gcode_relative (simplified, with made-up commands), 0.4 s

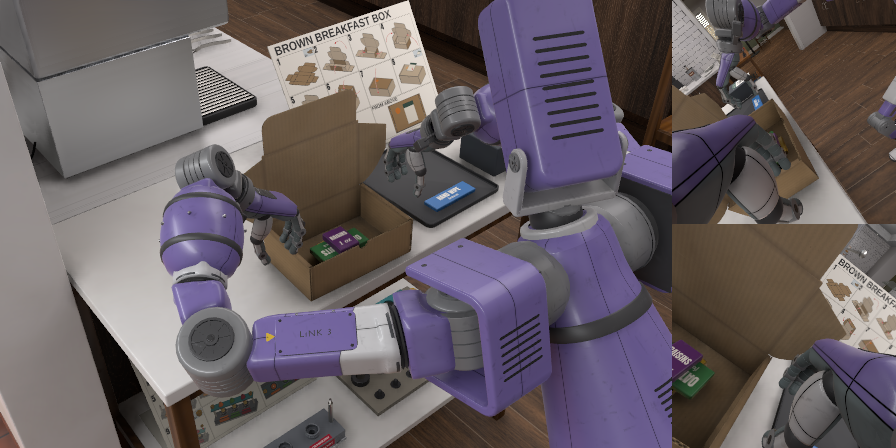R 523 -97 975, 0 0 -100, 100 3 0, 52, tips 15 13 125, 21 80 126, 4 80 125, -13 80 122. L 475 226 992, 0 0 -100, 0 100 0, 36, tips 15 -21 124, 21 -72 125, 4 -73 125, -12 -73 121. Base. Camera -370 709 1783, 65 -46 -60, -59 -81 -2

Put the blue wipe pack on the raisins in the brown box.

T1 G91 G1 X12.4 Y-98.6 Z-9.3 A0.1 B-0.1 C1.1 S50.1
T1 M100 (thumb) 0.1 0.4 0.0
T1 M100 (index) 0.0 -1.3 0.0
T1 M100 (middle) 0.0 -2.2 0.0
T2 G91 G1 X0.0 Y0.0 Z0.0 A0.0 B0.0 C0.0 S36.4
